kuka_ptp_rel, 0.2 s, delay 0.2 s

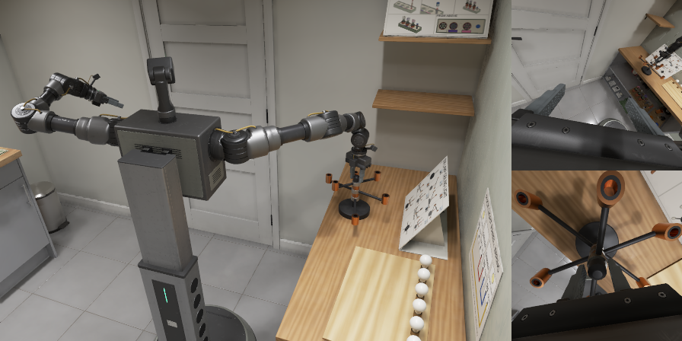R joints 95 51 -127 45 -67 25 -61, 541 -643 191, 0 0 -100, -51 -86 0, 40. L joints 66 110 -46 112 -49 43 -92, 389 507 519, 59 -59 -56, -64 -76 13, 110. Torso joints 870. Base. Camera -1117 -815 1186, 80 33 -50, 35 -94 -5

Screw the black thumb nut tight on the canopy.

R: PTP_REL {A1 0.83, A2 -0.10, A3 -0.47, A4 0.06, A5 -0.56, A6 0.34, A7 -25.31}
L: PTP_REL {A1 -0.49, A2 -0.25, A3 1.63, A4 -0.44, A5 -0.95, A6 0.40, A7 0.22}
SET_torso({t1 -5.9})
